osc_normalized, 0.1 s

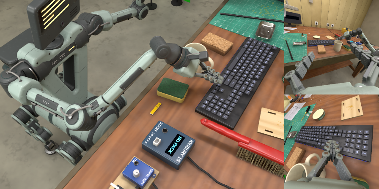R 727 144 988, 62 48 -62, 13 -84 -52, 0. L 370 402 1105, 90 -43 -11, -36 -85 38, 116. Camera 913 -500 1693, -39 50 -78, 82 58 -4

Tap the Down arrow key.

[0.000, 0.000, -0.019, 0.000, 0.000, 0.000, 0.99, 0.000, 0.000, 0.000, 0.000, 0.000, 0.000, -1.00]
